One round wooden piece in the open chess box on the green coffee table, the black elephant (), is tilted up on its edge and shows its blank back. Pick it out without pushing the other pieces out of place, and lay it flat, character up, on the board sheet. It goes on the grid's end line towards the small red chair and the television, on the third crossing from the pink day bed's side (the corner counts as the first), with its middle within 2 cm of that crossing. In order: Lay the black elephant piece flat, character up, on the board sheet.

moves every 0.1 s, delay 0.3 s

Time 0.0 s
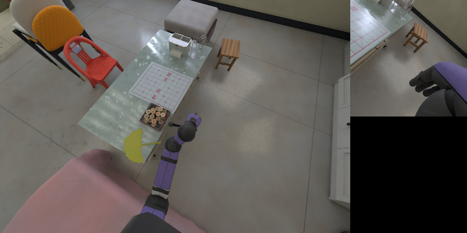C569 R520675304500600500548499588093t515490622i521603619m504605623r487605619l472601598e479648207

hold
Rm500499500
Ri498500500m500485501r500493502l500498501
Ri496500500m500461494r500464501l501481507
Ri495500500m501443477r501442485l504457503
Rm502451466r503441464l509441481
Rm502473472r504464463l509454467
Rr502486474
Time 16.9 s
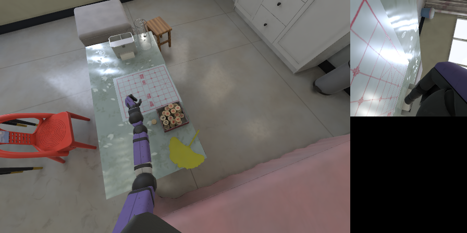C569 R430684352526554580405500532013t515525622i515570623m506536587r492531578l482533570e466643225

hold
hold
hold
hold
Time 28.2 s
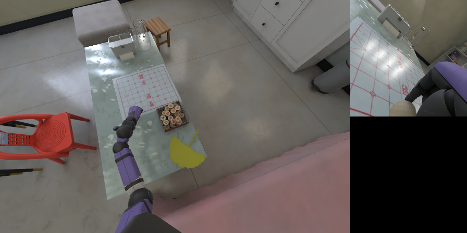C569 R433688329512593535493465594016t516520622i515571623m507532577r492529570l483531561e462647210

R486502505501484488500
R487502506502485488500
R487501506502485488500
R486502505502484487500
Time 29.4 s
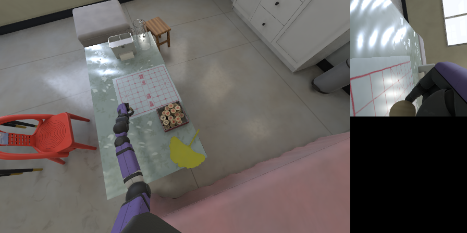C569 R417690336531575559423483562017t516520622i515571623m507533576r492530569l483531561e460645216

R488503505506485488500t500507499i501492500
R488503505506485488500i501493500
R488503505506485488500
R488503505507486489500i501492499m500500499
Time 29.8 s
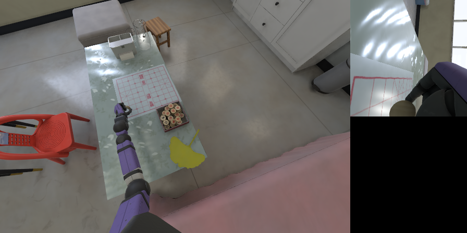C569 R412691339529565571410494543017t516520622i515571623m507533576r492530569l483531561e459644219

R489503505507487490500t500506499i501495499
R491503504506488492500m500500501r500500499l501500502
R493502504504491493500
R496502502502494496500r499500500
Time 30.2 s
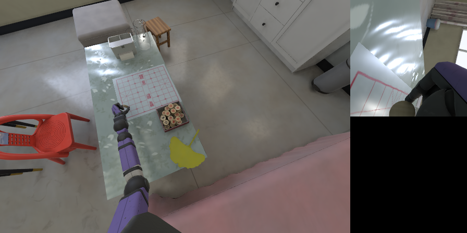C569 R406692341523553582403507523017t516520622i515571623m507533576r492530569l483531561e458643222

R497500500501497498500t500507499i500493500
Rr500500499
R500500500r500500498
Rt500506499i501493499
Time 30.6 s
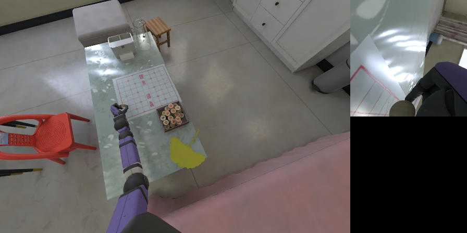C569 R404692343518547587402514512017t516520622i515571623m507533577r492530570l483531562e458642225

R498502502501500499500t500506499i501495499r500500499
R494506505504499497500
R490508508506499495500t500505499m500500501l500500502
R488508509506499495500i500497499m500500502r499500500
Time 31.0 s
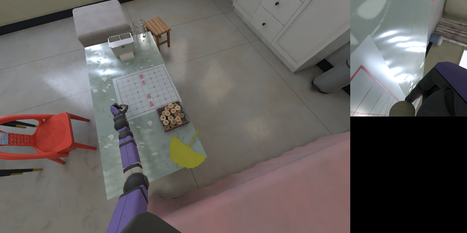C569 R404692343518546587402515512017t516520622i515571623m507533577r492530570l483531562e458642225

R489508508506499495500t500504499m500501503r500500501l500501503
R491509507506499495500i500497500m500501503r500500502l500501503
R493509506505499496500t500506499i501494500
R495509504i501493499m500500499r500500499l501500501
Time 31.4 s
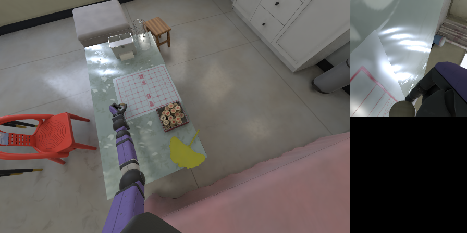C569 R400695346519538590403520512017t516520622i515571623m507533579r492530571l482531563e454639229

R497509502501500499500t500507499i501492499r500500497l501500499
R499508500t500506499i501493499m500499498
R500507499499500500500t500507499
R500504498498500502500t500508499m500499498l501500500
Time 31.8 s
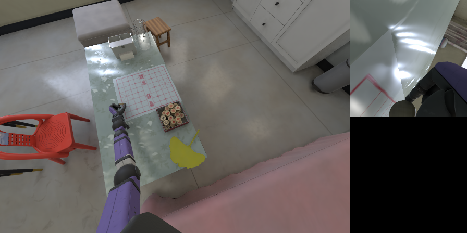C569 R397699348520532593404524513017t516520622i515571623m507534580r492530572l482531565e450635234

R501502498498500503500r500500498l501500500
R502502497497501504500t502509498i500493499r500500497l501500499
R502501497497501505500t502508498m500500498
R501501497496501506500t502508499
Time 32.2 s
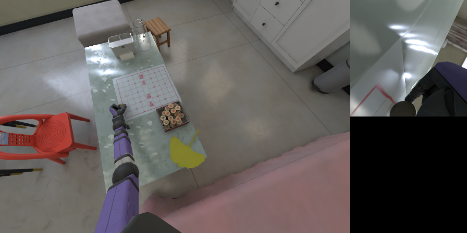C569 R397701348520533592403522512017t514520622i515571623m507533578r492530571l483531563e449634235

R501501497496501506500t501507499m500500499
R501501498496501506500
R501501498496500507500
R501501499496500507500
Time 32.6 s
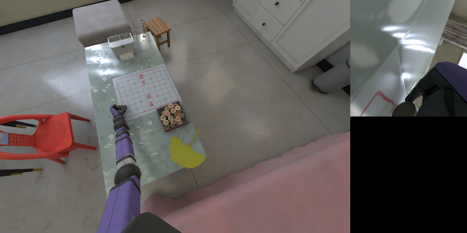C569 R397701347518539590402516513017t516520622i515571623m507533576r492530569l483531562e450635234

R501501498495500506500
R501501499495500505500
R501501499496500504500
R501501499496500502500
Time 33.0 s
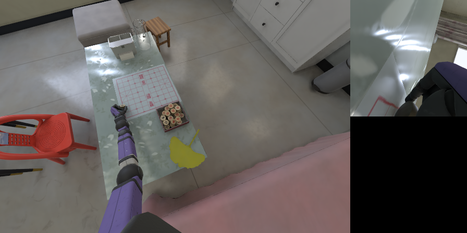C569 R398702346515546588401508513017t516520622i515571623m507533576r492530569l483531562e452636234

R500500499497501501500
R500500499
hold
hold
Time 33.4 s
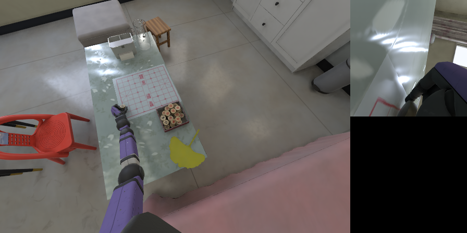C569 R398703345513552585401504513017t516520622i515571623m507533576r492530569l483531562e453636234

hold
Rt500504500i500497500r500500499
R500499500t500501500i500501500r500500499l501500500
R500498500t500498500i500501500r499500500l499500500
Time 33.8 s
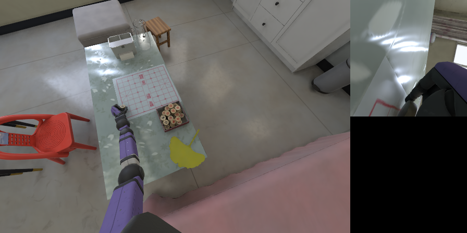C569 R398703345513552584401504513017t516520622i515571623m507533576r492530569l483531562e453636234

R500497500t500497500i500502500r499500500l500500501
R499493499t500496500i500503500r501500500l500500501
R499488496t500493500i500509500m500501503r500500502l501500502
R499480491t500492500i500511500r500501503l500500504
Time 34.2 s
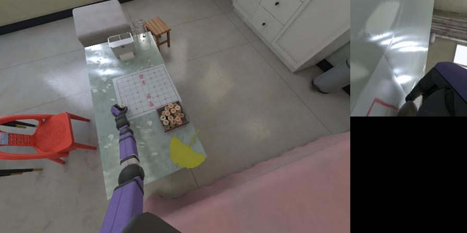C569 R398702345513552584401504513019t516519622i515573623m507533576r492530569l482531562e454636234

R498473485m499501503l500500505
R497469478m499501503r499501503l500500504
R497467473m500501503r499501503l500501503
R497467471m500501503r499501503
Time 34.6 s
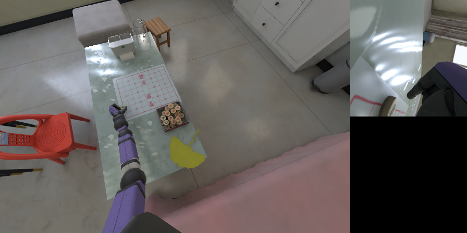C569 R398696343513552584401504513032t516511622i515582623m507534579r492530572l482531565e455639229

R496468471t499500500m500501503l501501502
R496473477m500501503r500500502l501501502
R497480483500500500500m500501503l500501502
R499489491
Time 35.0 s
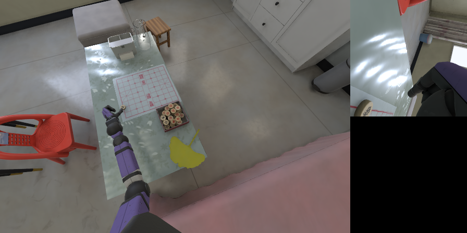C569 R396682331513553584401504513036t516509622i515585623m507535582r491532576l482531568e459645217

Rm500500502
hold
hold
hold
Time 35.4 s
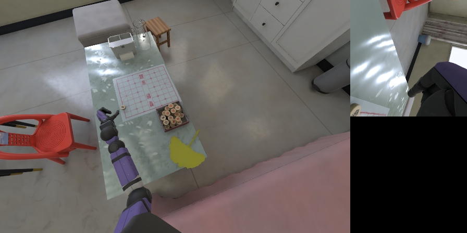C569 R395675325513553584401504513036t515509622i515585623m507536586r491532578l481532570e461647211

hold
hold
hold
hold
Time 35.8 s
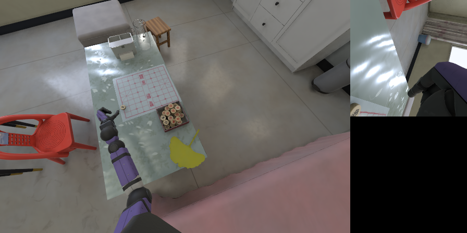C569 R395675325513553584401504513036t515509622i515585623m507536587r491532578l481532570e461647211

hold
hold
hold
hold
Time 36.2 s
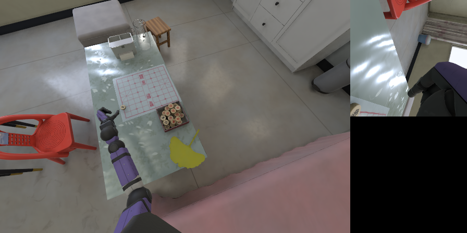C569 R395675325513552584401504513036t515509622i515585623m507536587r491532578l481532570e461647211

done
